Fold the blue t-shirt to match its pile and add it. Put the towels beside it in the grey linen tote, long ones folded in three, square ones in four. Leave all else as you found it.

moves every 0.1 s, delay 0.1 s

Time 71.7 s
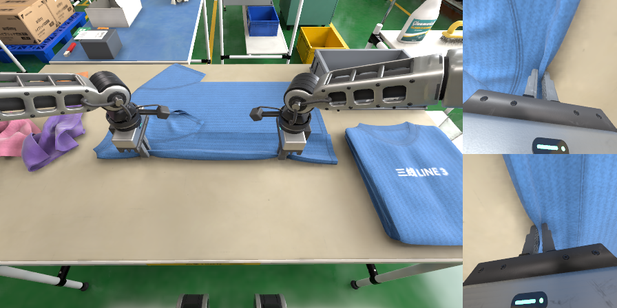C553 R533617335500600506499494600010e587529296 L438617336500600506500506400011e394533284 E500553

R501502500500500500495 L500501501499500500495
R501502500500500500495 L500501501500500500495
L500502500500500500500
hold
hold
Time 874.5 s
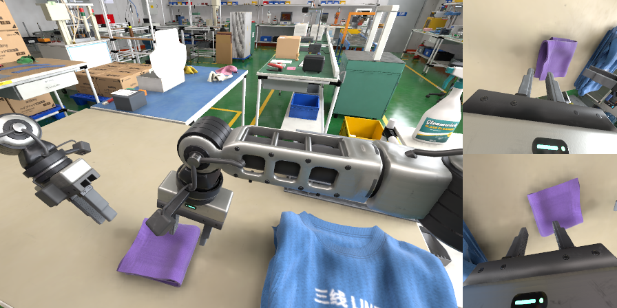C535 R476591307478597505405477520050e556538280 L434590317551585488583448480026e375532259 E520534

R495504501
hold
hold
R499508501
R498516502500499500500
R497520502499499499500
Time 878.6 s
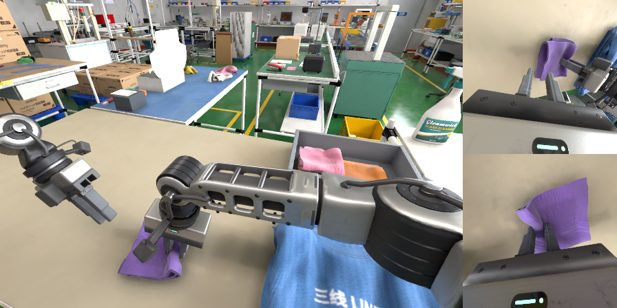C534 R469608309479598505404479518014e546545279 L434590317551585488583448480026e375532259 E520534

R500502500500500499493
R500502500499500499493
R501503500499500499494
R501503500500500500494
R501503500500500500494
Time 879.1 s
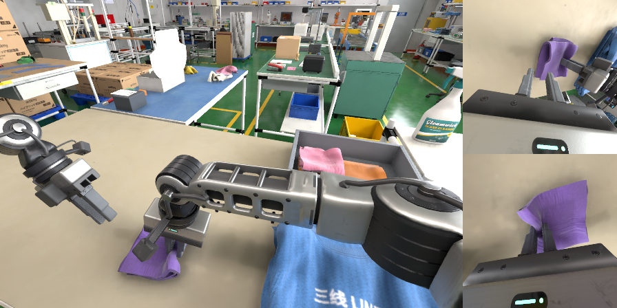C534 R468607309479598505404479517012e546545279 L434590317551585488583448480026e375532259 E520534

hold
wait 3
R500497499500500500500
R500491499500500502500
R499488500500500503500
R498486501500500504500
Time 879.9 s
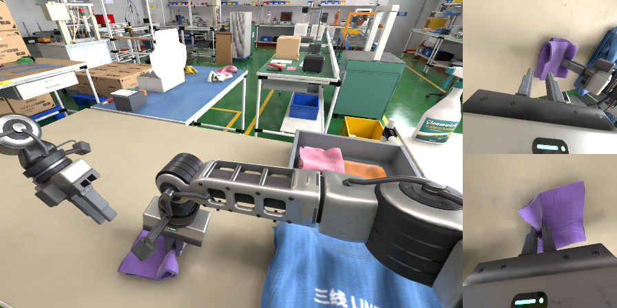C534 R468605309477597505404477517011e548544279 L434590317551585488583448480026e375532259 E520534

R497485500500500504500
R498485500500500503500
R498484501500500503500
R498484501501500504500
R498484500501500504500
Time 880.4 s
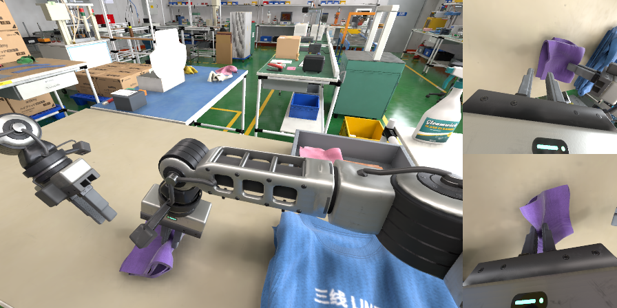C534 R467597309471596505406471517011e550542280 L434590317551585488583448480026e375532259 E520534

R498483500501500504500
R499479501500500503500
R499474500500500502500
R500471500500500502500
R501471500501501503500
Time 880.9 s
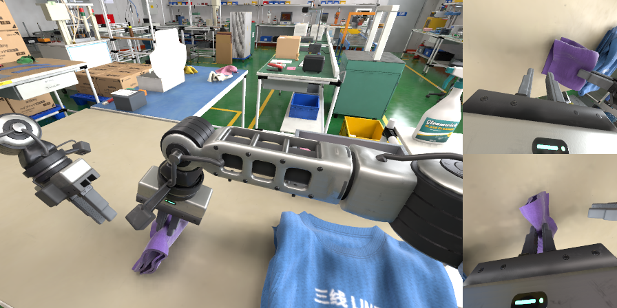C534 R466585309466594506408466517011e553537280 L434590317551585488583448480026e375532259 E520534

R506474504501505502500
R511477507501509502500
R513479509501511502500
R513479509501512502500
R513479509501512502500
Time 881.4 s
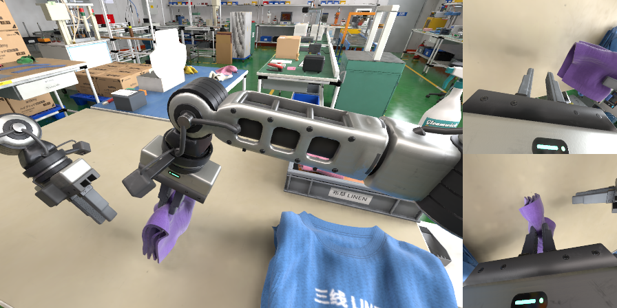C534 R471572312464592512412462528011e558530280 L434590317551585488583448480026e375532259 E520534

R514480509501512502500
R519485511501512502500
R524490513501513502500
R526494514501514502500
R526494514501514502500
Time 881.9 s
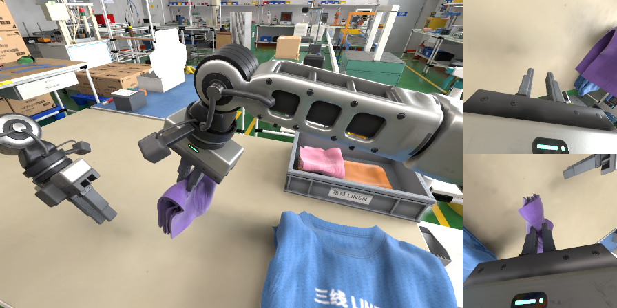C534 R481564318464591522422458547010e567527278 L434590317551585488583448480026e375532259 E520534

R527494514501513502500
R527494514501513502500
R527494514501514502500
R526494514501514502500
R526494514501513502500
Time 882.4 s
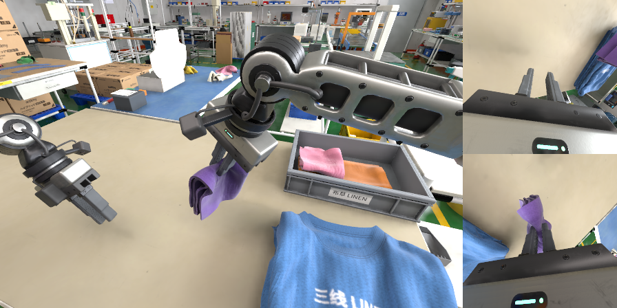C534 R495561325468589533438454563010e577525275 L434590317551585488583448480026e375532259 E520534

R527494514501513502500
R527493514502514502500
R528494514502514501500
R532496514502513501500
R538498515503512501500
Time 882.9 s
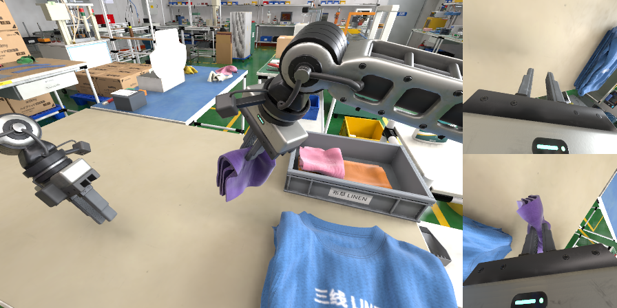C534 R510558333474587542457450575010e585524272 L434590317551585488583448480026e375532259 E520534

R541499515504512501500
R541499516504513501500
R540499516504513501500
R540499515504513501500
R541499515504513501500
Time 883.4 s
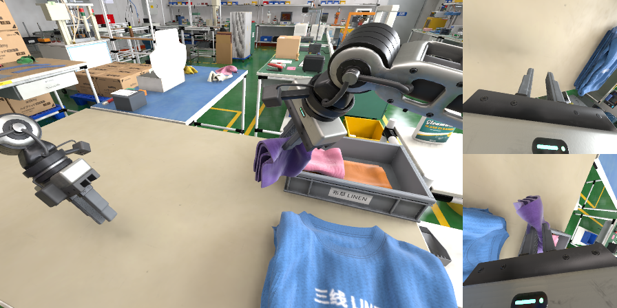C534 R531557341483583553475444579010e595525266 L434590317551585488583448480026e375532259 E520534

R541499515504512501500
R541499516504512501500
R541499516504513501500
R541499515504513501500
R540498515505512501500
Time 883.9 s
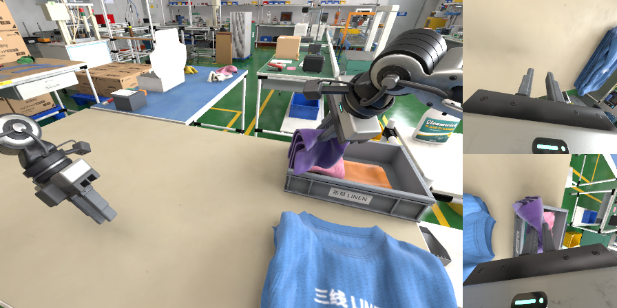C534 R553557349495579561495438579010e602527261 L434590317551585488583448480026e375532259 E520534

R536500516505511500500
R534502516505509499500
R532503516506508499500
R532503516506508499500
R531503516506509499500
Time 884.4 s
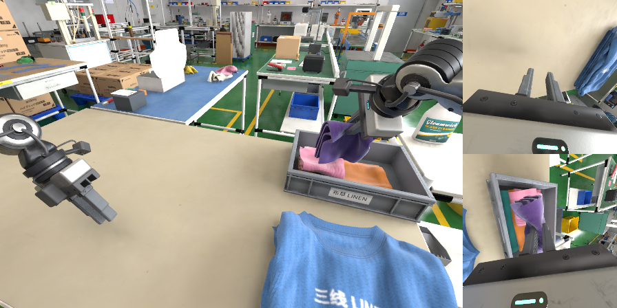C534 R572557358506573568508431572010e604529259 L434590317551585488583448480026e375532259 E520534

R531502516506509499500
R532503516505508498500
R532503516505508498500
R531503516506509499500
R530503515506508499500
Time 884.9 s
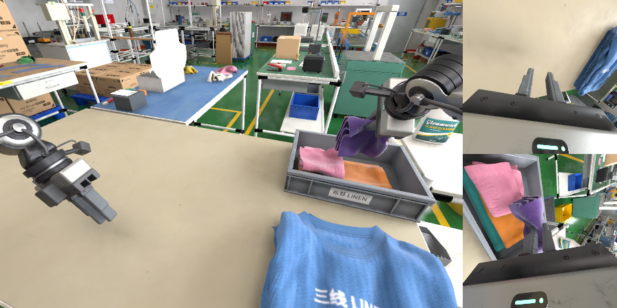C534 R589559367519566573517425564010e603531260 L434590317551585488583448480026e375532259 E520534

R524506514506505498500
R517509512505503498500
R513512511504502498500
R514511511505501498500
R514511511505501498500
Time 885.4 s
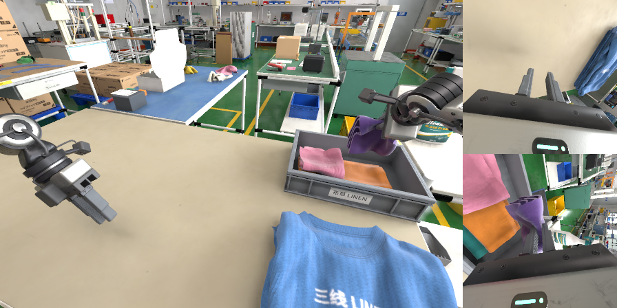C534 R600563373527559577519419555010e602535261 L434590317551585488583448480026e375532259 E520534

R512511510504501499500
R507507506503500499500
hold
R501499500
hold
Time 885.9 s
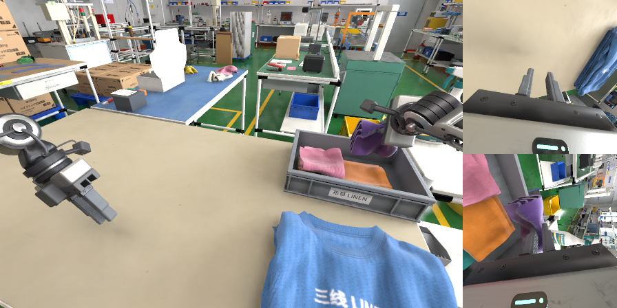C534 R604567377528554579518416551010e601538262 L434590317551585488583448480026e375532259 E520534

hold
hold
hold
hold
hold
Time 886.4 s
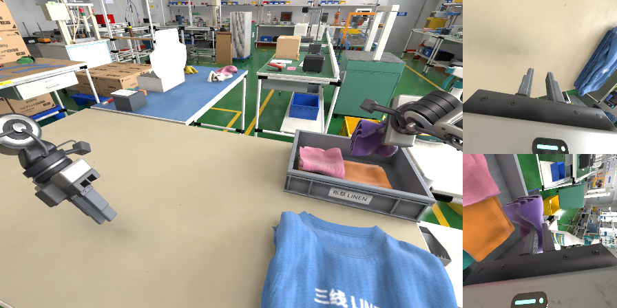C534 R604567377528554579518416551010e601538262 L434590317551585488583448480026e375532259 E520534

hold
hold
hold
hold
hold
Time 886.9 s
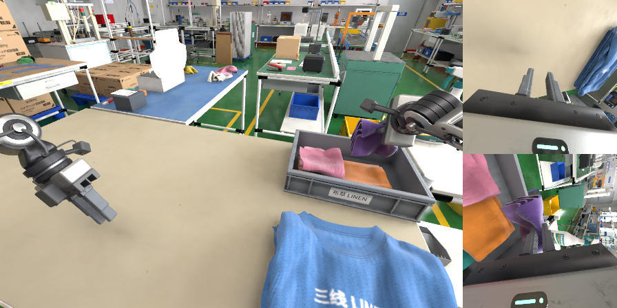C534 R604567377528554579518416551010e601538262 L434590317551585488583448480026e375532259 E520534

hold
hold
hold
hold
hold
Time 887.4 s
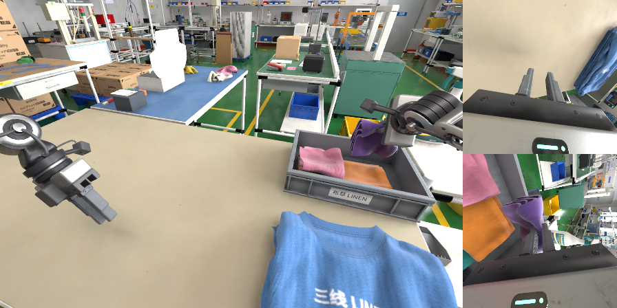C534 R604567377528554579518416551010e601538262 L434590317551585488583448480026e375532259 E520534

hold
R499505501
R499511503501500500500
R498514504
R498513504501500499500
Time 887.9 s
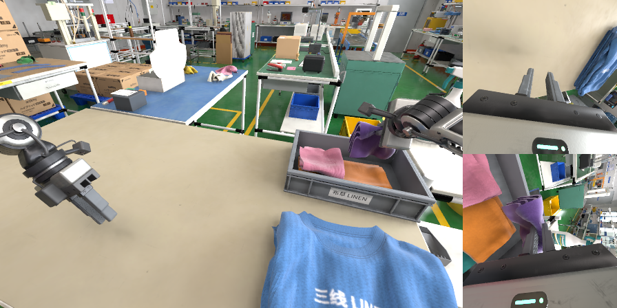C535 R603571378528554580518416551010e599539263 L434590317551585488583448480026e375532259 E520534

R498512503501500499500
R498512502
R498512498499500501500
R497512494497500501500
R497512491496500501500
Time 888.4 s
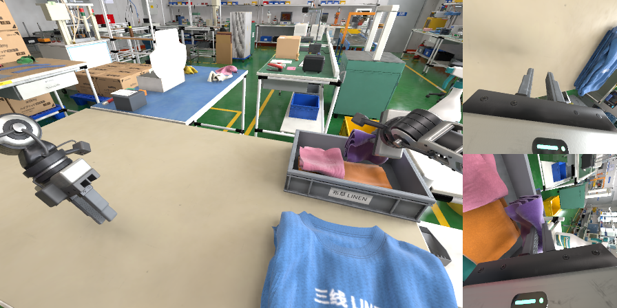C535 R602577378528555579518416552010e599542263 L434590317551585488583448480026e375532259 E520534

R497512490496500501500
R497510490495500502500
R497509491494500503500
R497508491493500503500
R497508491493500502500
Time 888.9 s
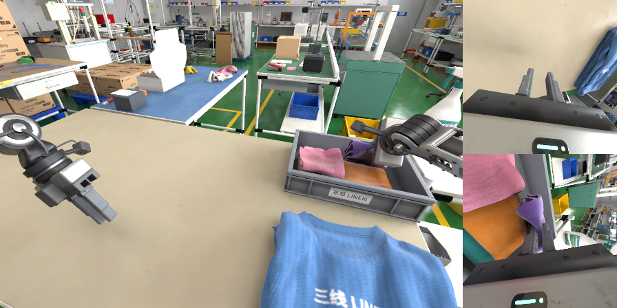C534 R600583372525563573521423560010e600543262 L434590317551585488583448480026e375532259 E520534

R497508491493500502500
R497509491493500503500
R496510490492500503500
R495511488490500503500
R495511487489500504500
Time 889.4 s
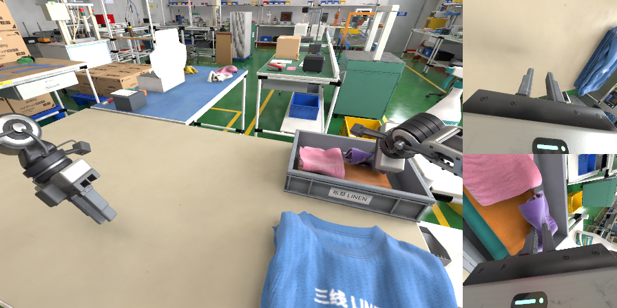C534 R598588367522574563524433570010e600542262 L434590317551585488583448480026e375532259 E520534

R495510487489500504500
R496510488490500503500
R496509489492500503500
R496509489493500503500
R496508490493500502500
